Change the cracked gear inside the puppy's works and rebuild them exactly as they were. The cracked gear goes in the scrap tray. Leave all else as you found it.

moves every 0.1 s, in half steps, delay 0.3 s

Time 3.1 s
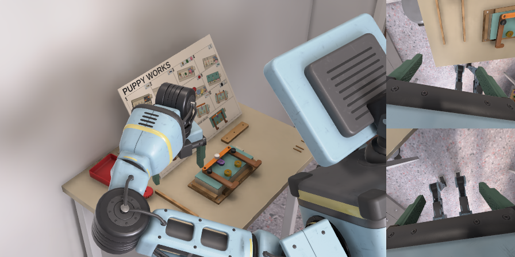C539 R589735479499600500587500549110e637699536 L488715469500600501587500549110e465675397

hold
B501498502
B504494506
B508489512
B512484518
B515478524
B518474529
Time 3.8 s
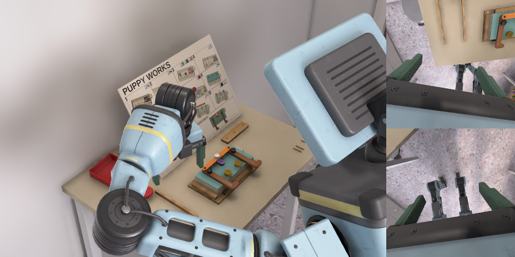C539 R589735480500600501586500550110e637699537 L488715469500600501586499550110e466675397

B521470533
B523468535
B525466537
B526465539
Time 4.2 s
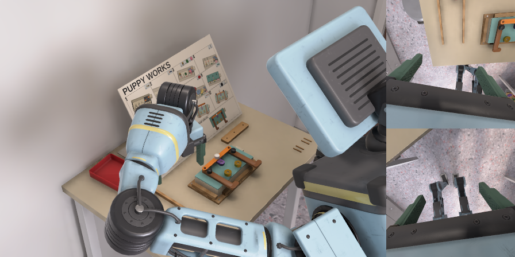C539 R588735489499600501582500557110e633699548 L488715471500600501582500557110e471675397

B526464540
B525465539
B525466537
B523469535
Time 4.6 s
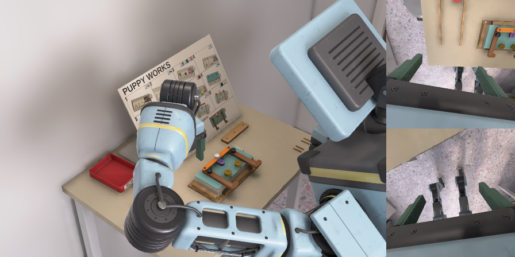C539 R586735501499600500576500565110e624699567 L489715474500600501576500565110e480675398

B520472531
B517476527
B514480521
B510485516
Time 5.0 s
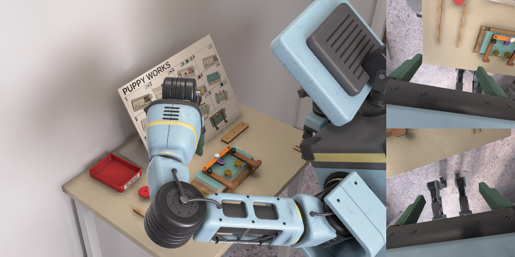C539 R583735515499600500569500573110e613699584 L490715477500600501569500573110e489675400

B506491510
hold
hold
hold
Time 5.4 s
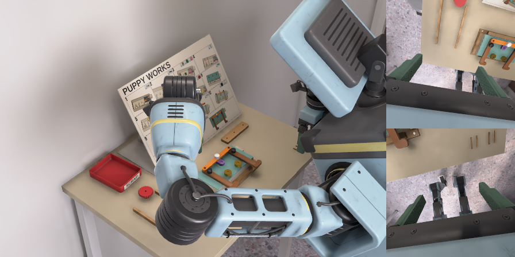C539 R580735524499600500563500577110e606699594 L490715479500600501563500577110e494675402

hold
hold
hold
hold
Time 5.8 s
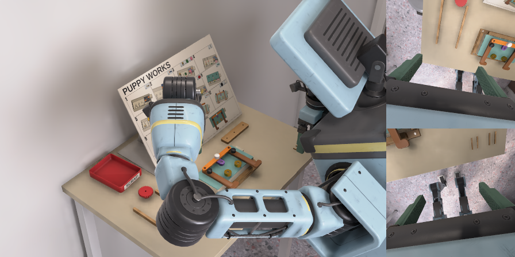C539 R580735523499600500563500578110e605699594 L489715478500600501563500578110e495675402

R457510497500526500500e490476493 L498522490494482490500
R416522495501552498485e472474480 L495544482485462480500
R394526494501564498500e460494472 L492556479483456474500
R394526494500564500472e456504466 L494554480488456474500
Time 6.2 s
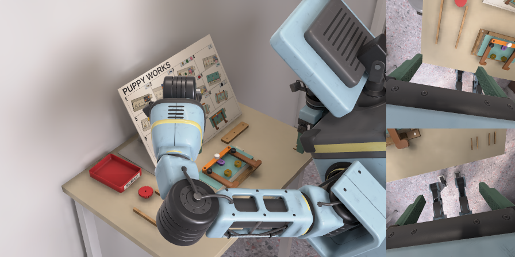C539 R580735523499600500563500578110e605699594 L490715478500600501563500578110e495675402

R397526493499564502500 L496552480490456475500
R397524493499564502483 L497550483492454474500
R397526493500564500500 L496552485495456473500
R396526495502564501468 L496552485496456471500
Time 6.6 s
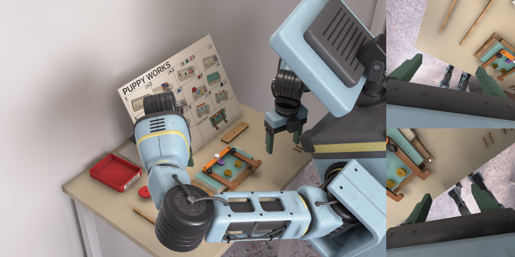C539 R557740522501600500592499540080e597696589 L488726474520598493533499594110e494679402

R395526492502564501500 L496552485498456472500
R403524494501558503500 L494546488501458474500
R438516495501538503500 L497528492501474483500
L499510497
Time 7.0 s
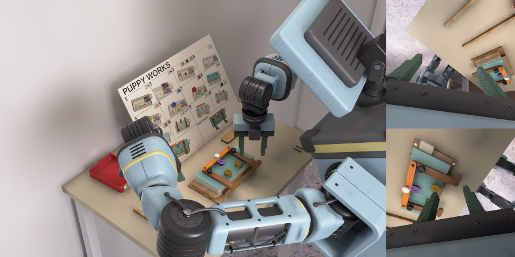C539 R535745521501600500600499494043e588698579 L487738470542591500500500600110e493686399

hold
hold
R512516503e511504514
R523532508498500499500e515512520
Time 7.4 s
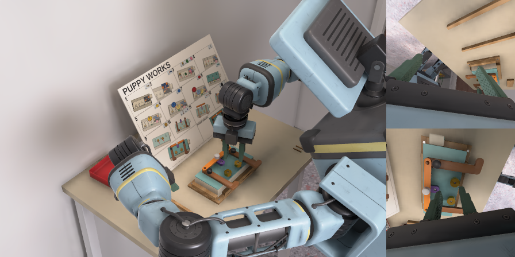C539 R525748520500600501596500472033e582699572 L487743469550586507485500599110e494690396

R521534508
R510528502
R502516501
hold
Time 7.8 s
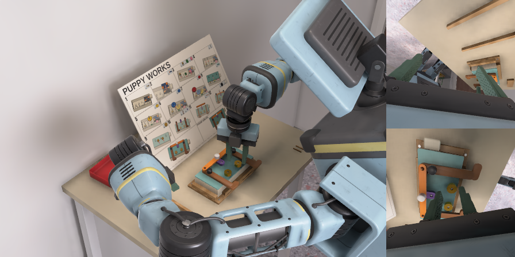C539 R527751521500600500596500471033e583701574 L487743469550586507485500599110e494690396

hold
hold
R500500500500500500478
hold
L500500500500498500500
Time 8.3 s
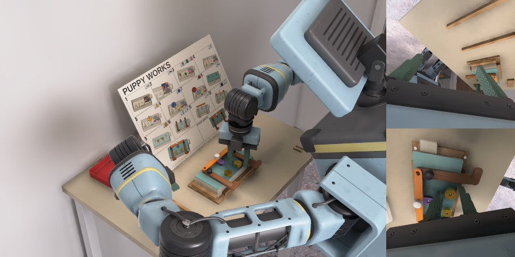C539 R529755521500600500596500472033e584703575 L487743469550586507485500599110e494690396

hold
R500500500500478500500
R500500500500436500500
R500500500500404500500
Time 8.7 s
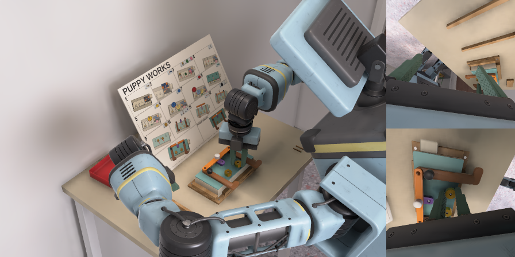C539 R528755521500600500596500472020e584703575 L487743469550586508484500599110e494690396

R501500498500394500500e500494500
R501500498498394499500
R500500500498394499500
R500500500498392499500
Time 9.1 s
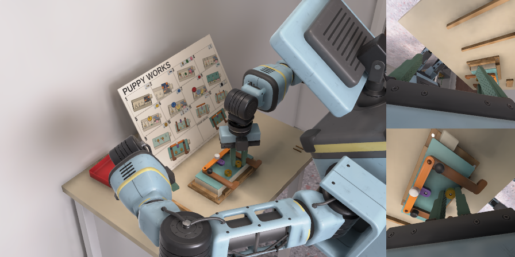C539 R528755521500600500598500521019e584703575 L487743469550586508484500599110e494690396

R500500500497394501500e503496504
R500500500497394501500
R500500500500394500500
R500500500500394500500
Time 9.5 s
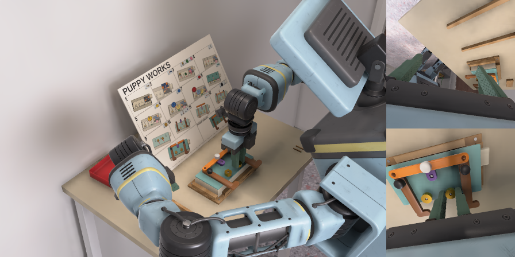C539 R528755521500600500554500584019e584703575 L487743469550586508484500599110e494690396

R500500500498394499500e500496500
R500500500498392499500
R500500500498394499500
R500500500497394501500
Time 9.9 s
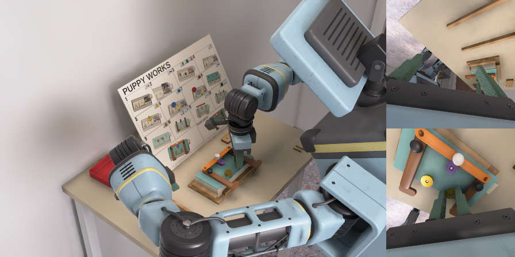C539 R528755521500600500479500598019e584703575 L487743469550586508484500599110e494690396

R500500500497394501500e503496504
R500500500500394500500
R500500500500394500500
R500500500500392500500
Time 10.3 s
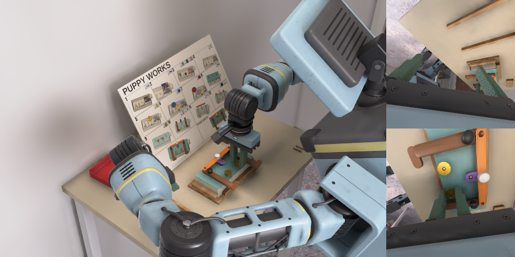C539 R528755521500600500416500554019e584702575 L487743469550586508484500599110e494690396

R500500500498392499500e500496500
R500500500498394499500
R500500500499394502500
R500500500499392502500
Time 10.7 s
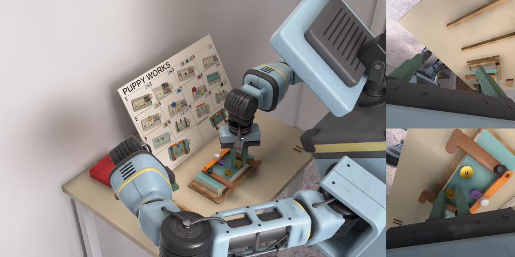C539 R529755521500600500402500478019e584702575 L487743469550586508484500599110e494690396

R500500500498394499500
R498500499498394499500e500494500
R498500499498394499500
R500500500497394501500
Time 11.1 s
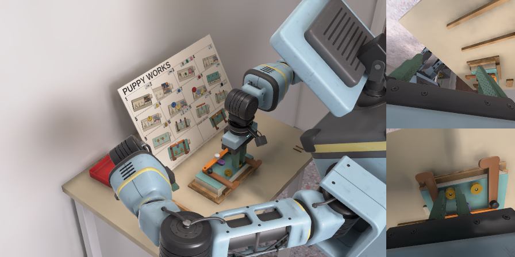C539 R529755521500600500446500416019e584702575 L487743469550586508484500599110e494690396

R500500500497392501500
R500500500497418501500
R500500500500460500500
R500500500500488500500
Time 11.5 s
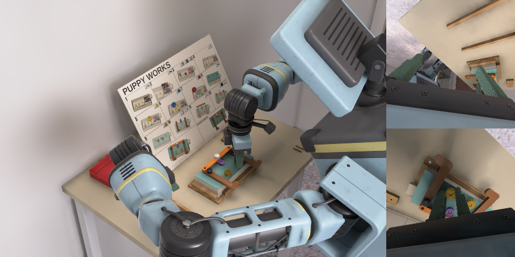C539 R528755521500600500521500402019e584702575 L487743469550586508484500599110e494690396

hold
hold
R500500500500502500510
R500500500500502500507
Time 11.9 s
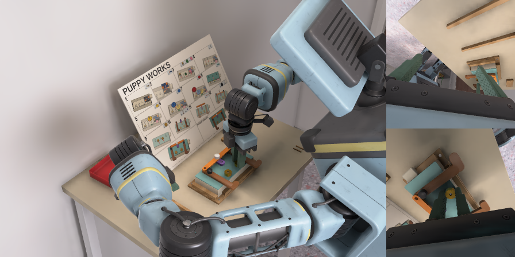C539 R528755521500600500548500412019e584702575 L487743469550586508484500599110e494690396

hold
hold
R500498500500522500500e498492499
R500498500500564500500 Le502492501
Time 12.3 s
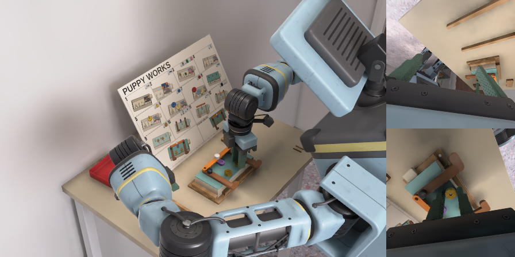C539 R528755521500600500547500412026e584702575 L487743469550586508484500599110e494690396

R500496500500596500500
R500496500500606500500e502496501
R500494500500606500500
R500498500501606498500
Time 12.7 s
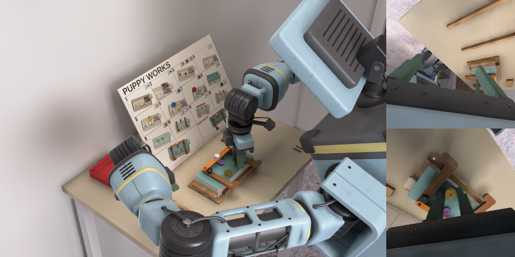C539 R528755521500600500519500402026e584701575 L487743469550586508484500599110e494690396

R500500500501606498500e500498500
R498498499502606501500
R500498500502606501500
R500500500500606500500e500500500
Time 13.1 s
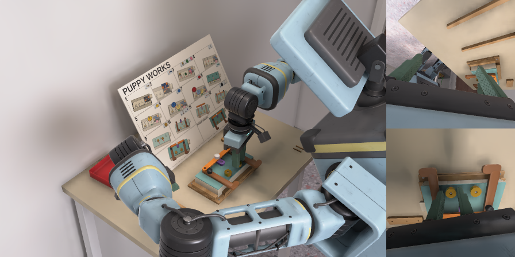C539 R529754521500600499444500417026e584701575 L487743469550586508484500599110e494688396

R500500500501608498500 Le499510497
R500500500501606498500
R500500500500606500500
R500500500502606501500
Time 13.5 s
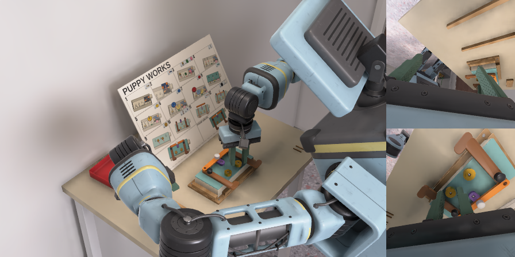C539 R528754521500600500402500482026e584701575 L487742469550587508484500599110e494688396

R500500500503606499500e498496499
R501502498501606498500
R500500500500608500500
R500498500500606500500e500498500
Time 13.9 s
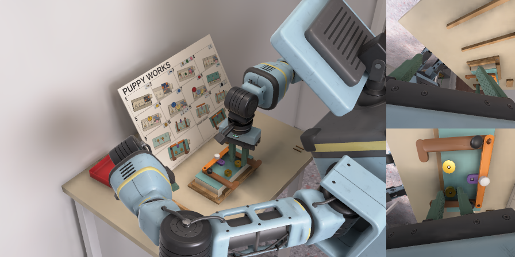C539 R528753521500600500417500556026e584701575 L487743469550586508484500599110e494690396

R501500503500606500500
R500500500502606501500
R500500500502606501500e500498500
R500500500500606500500
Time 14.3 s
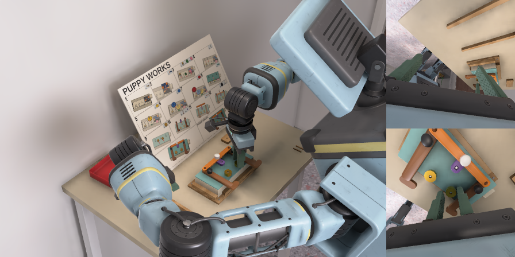C539 R528753521500600500482500598026e584701575 L487742469550586508484500599110e494690396

R500500500500606500500
R500502500501606498500e500498500
R500504500501606498500
R500504500500608500500
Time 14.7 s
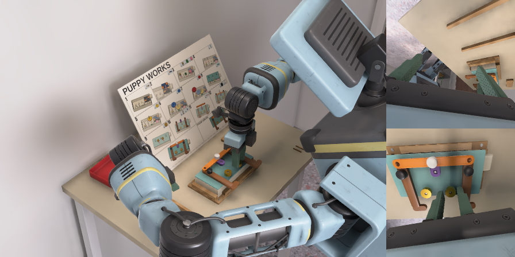C539 R528754521500600500556500583026e584701575 L487743469550586508484500599110e494690396

R500504500502608501500e500502500
R500504500502606501500
R500502500500582500500
R500502500500542500500
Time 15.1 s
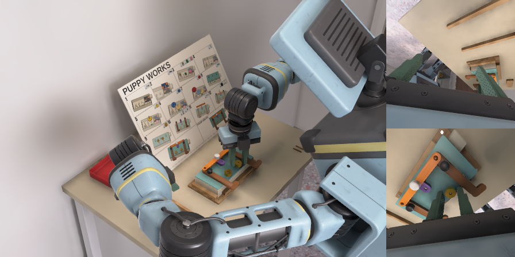C539 R528754521500600500598500518026e584702575 L487743469550586508484500599110e494690396

hold
hold
R500500500500498500484
hold
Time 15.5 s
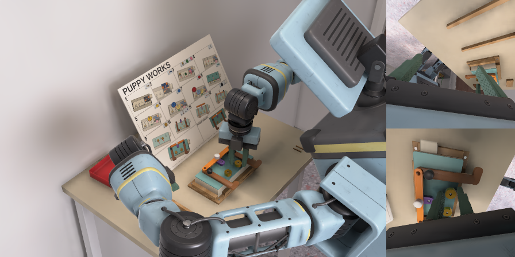C539 R528755521500600500596500471026e584702575 L487743469550586508484500599110e494690396

hold
hold
R500500500500476500500e500494500
R500500500500436500500
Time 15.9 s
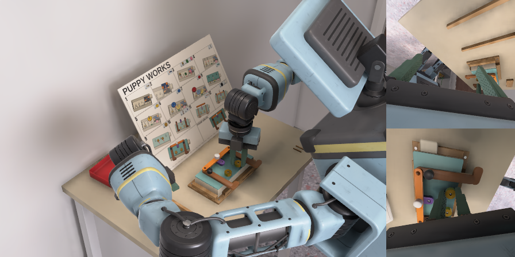C539 R528755521500600500596500471020e584702575 L487743469550586508484500599110e494690396

R500500500498406499500
R500500500498394499500e500498500
R500500500498392499500
R500500500500394500500
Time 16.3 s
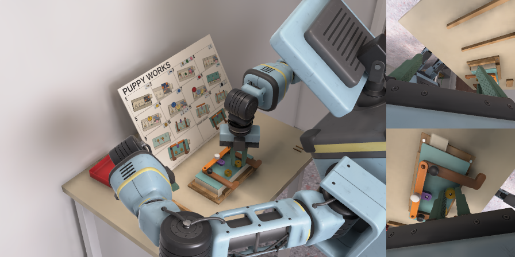C539 R528755521500600500600500501019e584701575 L487743469550586508484500599110e494690396

R500500500498394499500
R500500500498394499500e500496500
R500500500497394501500
R500500500499394502500
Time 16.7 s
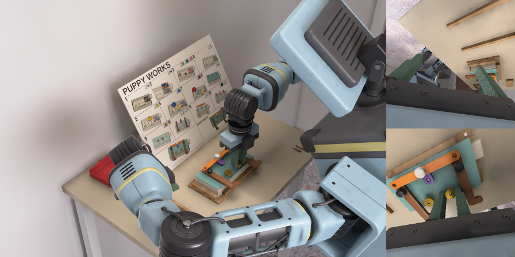C539 R528755521500600500570500572019e584702575 L487743469550586508484500599110e494690396

R500500500500394500500
R500500500498394499500e500496500
R500500500498392499500
R500500500498392499500
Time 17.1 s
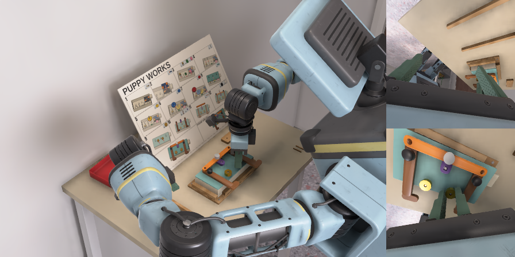C539 R528755521500600500499500600019e584702575 L487743469550586508484500599110e494690396

R500500500498394499500
R500500500498394499500e500496500
R501500498498394499500
R500500500497394501500
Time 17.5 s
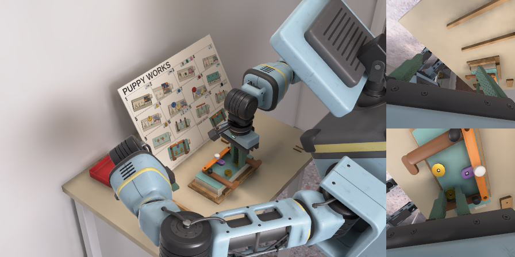C539 R528755521500600500428500570019e584701575 L487743469550586508484500599110e494690396

R500500500497392501500
R500500500500394500500e500496500
R500500500500394500500
R500500500500394500500
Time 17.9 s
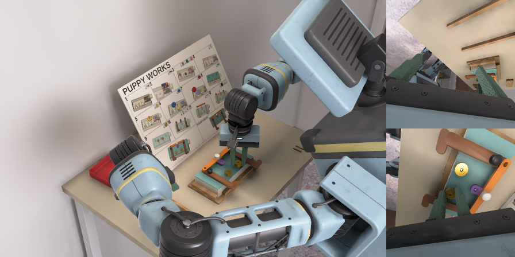C539 R528755521500600500400500498019e584701575 L487743469550586508484500599110e494690396

R500500500500394500500
R500500500498394499500e500496500
R500500500498392499500
R500500500497394501500
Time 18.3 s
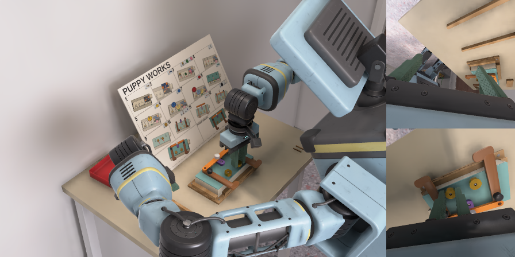C539 R528755521500600500424500435019e584701575 L487743469550586508484500599110e494690396

R500500500497394501500
R500500500498394499500e500496500
R501500498498416499500
R501500498500458500500
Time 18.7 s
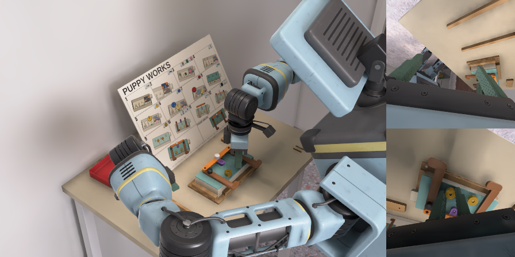C539 R528755521500600500492500400019e584701575 L487743469550586508484500599110e494690396

hold
hold
R500500500500500500510
R500500500500500500507
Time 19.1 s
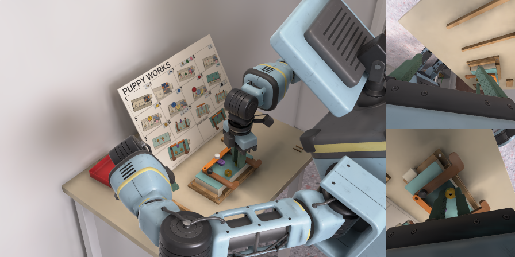C539 R529755521500600500547500412019e584701575 L487743469550586508484500599110e494690396

hold
hold
R500498500500508500500
R500498500500544500500
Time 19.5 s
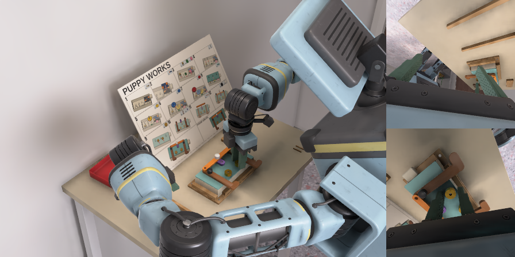C539 R529755521500600500548500412026e584701575 L487743469550586508484500599110e494690396

R500496500500582500500
R500496500500602500500e500496500
R499496502500606500500
R499496502502606501500
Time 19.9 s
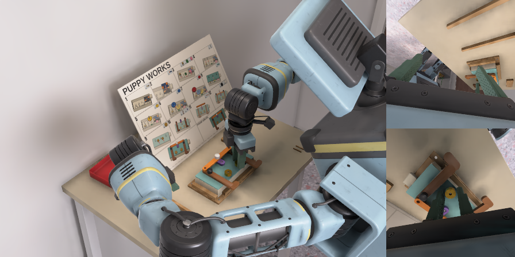C539 R529754521500600500528500404026e584701575 L487743469550586508484500599110e494690396

R500498500502608501500e498496499
R501498498500606500500
R500498500501606498500
R500500500501604498500e497496496
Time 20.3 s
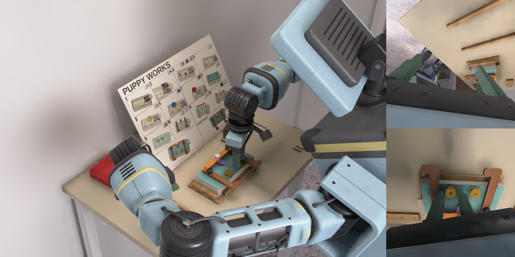C539 R528753521500600500452500412026e584701575 L487743469550586508484500599110e494690396

R500502500500606500500
R500500500500606500500
R500500500500608500500e500498500
R500500500503606499500
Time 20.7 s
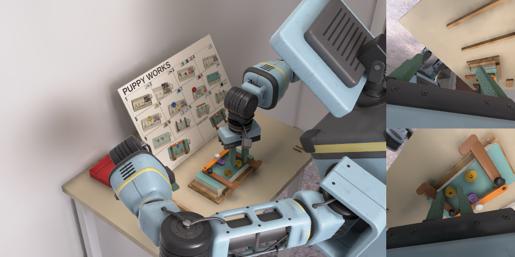C539 R528753521500600500407500463026e584700575 L487743469550586508484500599110e494690396

R500500500503606499500
R501500498500606500500e500500500
R500500500500608500500
R500500500500606500500
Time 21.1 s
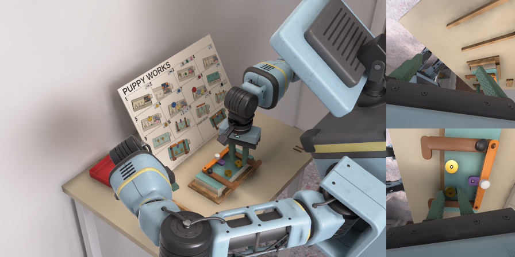C539 R528753521500600500412500548026e584700575 L487743469550586508484500599110e494690396

R500500500500606500500e500498500
R500500500502606501500
R500500500502606501500
R501502498500606500500e498498499
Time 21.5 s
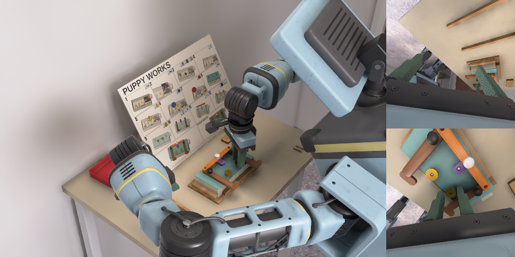C539 R529753521500600499472500596026e584701575 L487743469550586508484500599110e494690396

R500500500500606500500
R500500500500606500500
R500502500500608500500e500498500
R500504500500606500500
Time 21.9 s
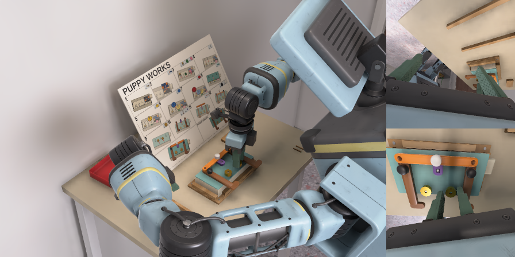C539 R529754521500600500539500592026e584700575 L487743469550586508484500599110e494690396

R500504500501606498500
R500504500501606498500e502500501
R500504500500600500500
R500502500502564501500
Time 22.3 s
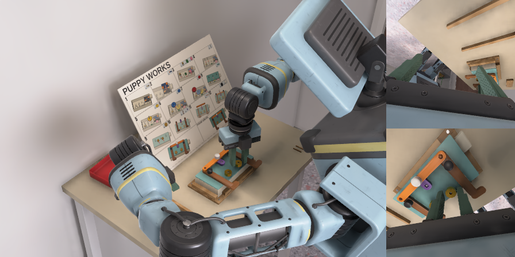C539 R528754521500600500593500537026e584700575 L487743469550586508484500599110e494690396

hold
R500500500500504500500
R500500500500500500485
hold
